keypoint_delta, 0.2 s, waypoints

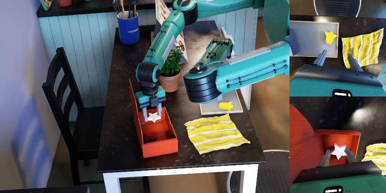R -46 967 1289, 1 100 1, 93 -1 38, 50. L 239 928 1374, 0 100 0, -14 0 -99, 71. Base. Camera 1043, -4 56 83, 100 8 0

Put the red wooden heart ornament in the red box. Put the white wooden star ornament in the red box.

R500539501509500503491501495 L539503533496500502506499501 B500500500
